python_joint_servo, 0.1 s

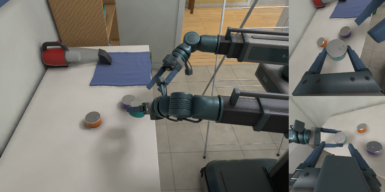R joints 13 23 23 62 -61 -41, 637 -114 185, 64 65 -41, 42 -74 -53, 80. L joints -10 60 77 35 -52 106, 705 -58 129, 52 -56 -64, -85 -42 -32, 65. Torso joints 614. Camera 685 460 696, -1 -72 -70, -100 3 -2
right.servo_j([0.223, 0.023, 0.023, 1.087, -1.072, -0.711])
right.gripper.move(0.080)
left.servo_j([-0.178, 0.060, 0.077, 0.619, -0.907, 1.849])
left.gripper.move(0.065)
torso.move(0.614)

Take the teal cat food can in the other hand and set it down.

right.servo_j([0.211, 0.027, 0.027, 1.038, -1.066, -0.676])
left.servo_j([-0.185, 0.061, 0.077, 0.590, -0.908, 1.726])
left.gripper.move(0.055)
